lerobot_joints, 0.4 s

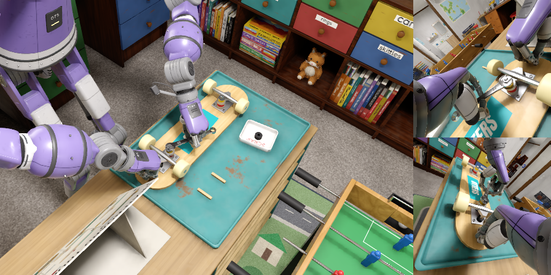R joints 85 42 -110 97 51 -20 14, 419 -76 31, 1 0 -100, 47 88 0, 0, tips 15 43 123, 23 48 124, 6 45 122, -10 43 56. L joints 50 40 -64 105 16 -53 44, 455 89 53, 4 -1 -100, -92 39 -4, 2, tips 18 -33 107, 20 -55 107, 7 -45 62, -10 -43 55. Torso joints 467. Base. Camera 827 -478 967, -30 53 -79, 80 59 9
{"right_j1.pos": 85.2, "right_j2.pos": 42.1, "right_j3.pos": -110.5, "right_j4.pos": 97.4, "right_j5.pos": 50.7, "right_j6.pos": -20.3, "right_j7.pos": 14.2, "right_grip.pos": 0, "right_thumb_x.pos": 15.1, "right_thumb_y.pos": 42.9, "right_thumb_z.pos": 123.2, "right_index_x.pos": 23.1, "right_index_y.pos": 47.6, "right_index_z.pos": 124.3, "right_middle_x.pos": 5.7, "right_middle_y.pos": 44.8, "right_middle_z.pos": 122.3, "right_ring_x.pos": -10.3, "right_ring_y.pos": 43.2, "right_ring_z.pos": 56.1, "left_j1.pos": 50.0, "left_j2.pos": 39.7, "left_j3.pos": -63.7, "left_j4.pos": 104.9, "left_j5.pos": 16.3, "left_j6.pos": -52.9, "left_j7.pos": 43.8, "left_grip.pos": 2, "left_thumb_x.pos": 18.5, "left_thumb_y.pos": -32.8, "left_thumb_z.pos": 106.9, "left_index_x.pos": 19.6, "left_index_y.pos": -55.5, "left_index_z.pos": 107.2, "left_middle_x.pos": 6.7, "left_middle_y.pos": -44.8, "left_middle_z.pos": 62.3, "left_ring_x.pos": -9.9, "left_ring_y.pos": -42.9, "left_ring_z.pos": 55.4, "t1.pos": 467.1, "forward.pos": 0.0, "left.pos": 0.0, "turn_left.pos": 0.0}

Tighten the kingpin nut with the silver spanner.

{"right_j1.pos": 84.3, "right_j2.pos": 41.3, "right_j3.pos": -110.8, "right_j4.pos": 95.6, "right_j5.pos": 50.8, "right_j6.pos": -19.0, "right_j7.pos": 13.8, "right_grip.pos": 0, "right_thumb_x.pos": 19.3, "right_thumb_y.pos": 73.7, "right_thumb_z.pos": 106.8, "right_index_x.pos": 18.5, "right_index_y.pos": 33.6, "right_index_z.pos": 117.1, "right_middle_x.pos": 4.6, "right_middle_y.pos": 34.9, "right_middle_z.pos": 115.6, "right_ring_x.pos": -10.3, "right_ring_y.pos": 43.2, "right_ring_z.pos": 56.0, "left_j1.pos": 54.8, "left_j2.pos": 39.8, "left_j3.pos": -66.6, "left_j4.pos": 100.9, "left_j5.pos": 25.2, "left_j6.pos": -46.2, "left_j7.pos": 33.9, "left_grip.pos": 0, "left_thumb_x.pos": 19.9, "left_thumb_y.pos": -43.4, "left_thumb_z.pos": 101.5, "left_index_x.pos": 20.6, "left_index_y.pos": -47.1, "left_index_z.pos": 102.3, "left_middle_x.pos": 6.7, "left_middle_y.pos": -44.9, "left_middle_z.pos": 62.3, "left_ring_x.pos": -9.8, "left_ring_y.pos": -42.0, "left_ring_z.pos": 56.0, "t1.pos": 466.5, "forward.pos": -0.1, "left.pos": -0.2, "turn_left.pos": 0.0}
